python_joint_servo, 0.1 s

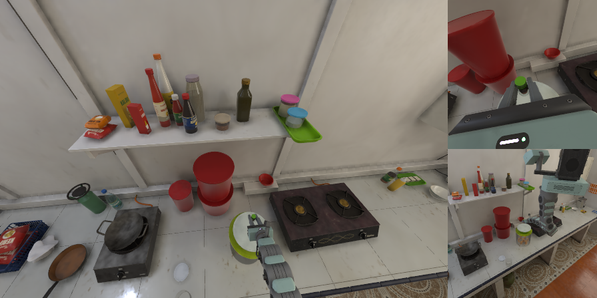R joints 61 -5 19 30 -145 15 2, 369 -432 412, 58 -57 -57, -70 -71 0, 26. Torso joints 599. Base. Camera 273 -64 1253, 47 -56 -68, -77 -64 0
arm.servo_j([1.060, -0.086, 0.329, 0.520, -2.526, 0.253, 0.036])
arm.gripper.move(0.026)
torso.move(0.599)
base.move(0.000, 0.000, 0.000)

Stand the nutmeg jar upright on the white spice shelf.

arm.servo_j([1.112, -0.052, 0.351, 0.541, -2.453, 0.302, 0.050])
arm.gripper.move(0.016)
